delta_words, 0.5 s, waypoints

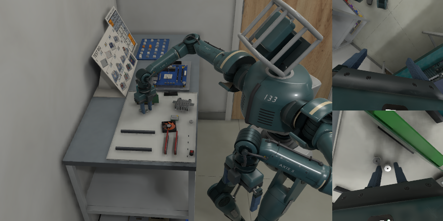R -147 1043 1349, 0 100 0, 76 0 65, 34. L 190 801 612, 0 100 0, 49 0 -87, 110. Base. Camera 1916, -3 62 79, 100 4 0

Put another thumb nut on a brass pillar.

R up 1 close 34 L right 0
